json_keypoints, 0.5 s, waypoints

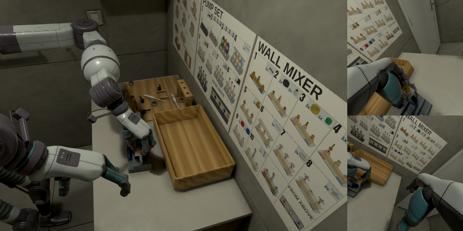R 613 -354 1211, 1 0 -100, 100 0 1, 119, tips 21 -14 152, 30 130 154, 6 130 154. L 706 -97 1030, -1 -1 -100, -90 44 1, 21, tips 23 -37 153, 34 -78 155, 9 -79 155. Camera 765 -637 1711, 10 72 -69, 99 -11 2
{"right": {"points": [611.8, -354.2, 1330.7, 543.0, -354.1, 1210.2, 682.0, -354.0, 1211.1], "thumb": [21.3, -13.7, 151.9], "index": [29.9, 129.7, 153.6], "middle": [5.8, 130.3, 154.5]}, "left": {"points": [707.9, -95.8, 1149.9, 687.7, -88.1, 1030.1, 724.6, -106.0, 1029.8], "thumb": [22.6, -36.9, 153.4], "index": [33.9, -77.6, 154.7], "middle": [9.2, -79.1, 154.8]}}

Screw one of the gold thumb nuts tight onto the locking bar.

{"right": {"points": [612.5, -353.8, 1329.9, 542.9, -353.8, 1210.0, 681.9, -353.8, 1209.9], "thumb": [21.2, -13.5, 151.9], "index": [30.0, 129.5, 153.6], "middle": [5.7, 130.2, 154.5]}, "left": {"points": [708.5, -98.4, 1147.9, 692.1, -108.7, 1028.2, 721.0, -89.2, 1027.7], "thumb": [21.7, -40.4, 153.5], "index": [33.3, -78.2, 154.6], "middle": [9.2, -74.4, 154.8]}}
